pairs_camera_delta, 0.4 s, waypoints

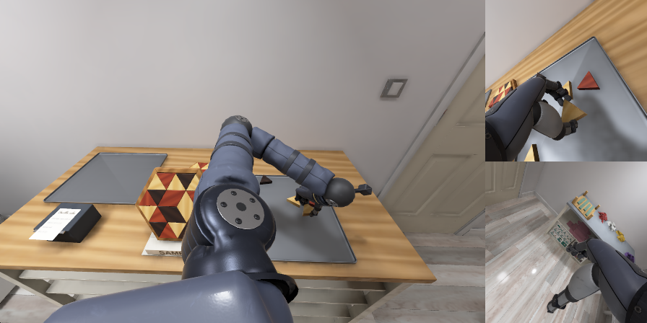R 577 267 -51, 0 80 61, 98 -11 14, 96, tips 15 -12 123, 21 106 124, 4 106 125, -13 107 122, -28 104 102. L 239 168 657, 0 79 61, 15 60 -79, 36, tips 15 -21 124, 24 -74 125, 6 -72 125, -9 -40 63, -21 -39 56. Base. Head 80 37. Camera 596, 0 -80 -61

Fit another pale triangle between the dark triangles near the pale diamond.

R: position x=-1 y=+0 z=+0 rotation rx=+0.0 ry=+0.0 rz=+0.0 | L: position x=-91 y=-44 z=+31 rotation rx=+0.0 ry=-10.0 rz=-7.6 grip=-16 thumb thumb_x=+0 thumb_y=-9 thumb_z=-2 index index_x=-1 index_y=+7 index_z=-1 middle middle_x=+0 middle_y=+6 middle_z=-2 ring ring_x=-1 ring_y=+0 ring_z=-4 little little_x=+0 little_y=-1 little_z=-3 | base forward=+0 left=+0 turn_left=+0.0 | head pan=-0.1 tilt=+0.0
